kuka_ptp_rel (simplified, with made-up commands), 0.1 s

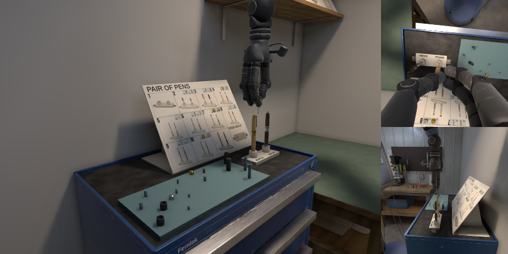R joints 126 53 -122 125 -76 15 75, 624 -318 216, 1 1 -100, 13 99 1, 0, tips 0 -10 176, 15 10 178, -15 7 178. Torso joints 819. Base. Camera 304 400 312, 62 -75 -23, -77 -63 -2

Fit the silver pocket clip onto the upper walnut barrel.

PTP_REL {A1 1.35, A2 1.43, A3 -0.66, A4 -1.22, A5 -1.18, A6 0.70, A7 -5.48}
GRIP(0.5)
